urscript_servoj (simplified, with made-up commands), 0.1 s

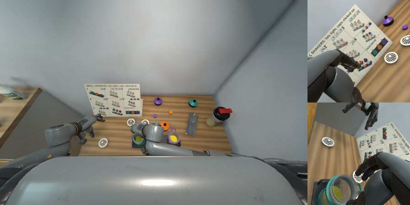R joints 7 27 -74 117 -2 -58 26, 294 92 994, 1 0 -100, 55 84 1, 55, tips 17 11 124, 27 83 125, 6 83 125, -13 40 66. L joints -48 84 -14 126 -4 -17 67, 327 352 1023, 0 1 -100, -96 27 1, 94, tips 17 10 123, 28 -99 126, 6 -103 124, -13 -40 67. Torso joints 909. Base. Head 0 58. Camera 119 1 1649, 53 0 -85, 0 -100 0
right: servoj([0.1219, 0.4699, -1.2997, 2.0442, -0.0378, -1.0119, 0.4475])
right: rq_move(108)
right: set_thumb([0.017, 0.011, 0.124])
right: set_index([0.027, 0.083, 0.125])
right: set_middle([0.006, 0.083, 0.125])
right: set_ring([-0.013, 0.040, 0.066])
left: servoj([-0.8326, 1.4671, -0.2394, 2.1977, -0.0655, -0.2884, 1.1644])
left: rq_move(5)
left: set_thumb([0.017, 0.010, 0.123])
left: set_index([0.028, -0.099, 0.126])
left: set_middle([0.006, -0.103, 0.124])
left: set_ring([-0.013, -0.040, 0.067])
set_torso([0.909])
set_base([0.000, 0.000, 0.0000])
set_head([0.0007, 1.0137])

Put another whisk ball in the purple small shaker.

right: servoj([0.0473, 0.5179, -1.2326, 2.0717, -0.1063, -1.0076, 0.5240])
right: rq_move(105)
left: servoj([-0.8320, 1.4673, -0.2400, 2.1985, -0.0655, -0.2896, 1.1645])
left: rq_move(4)
left: set_index([0.029, -0.103, 0.124])
left: set_middle([0.006, -0.104, 0.124])
left: set_ring([-0.013, -0.040, 0.066])
set_base([0.000, 0.000, -0.0004])
